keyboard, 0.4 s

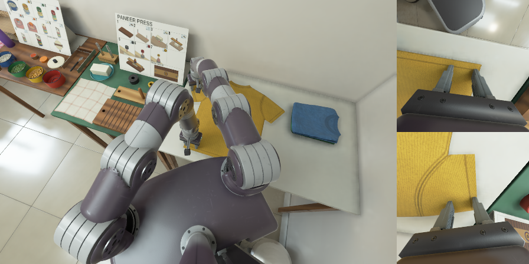R -13 852 695, -5 98 20, -97 0 -24, 44. L -34 852 335, 0 100 1, -95 0 32, 44. Base. Camera 869, 0 90 43, 100 0 0

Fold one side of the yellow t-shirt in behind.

L> f4
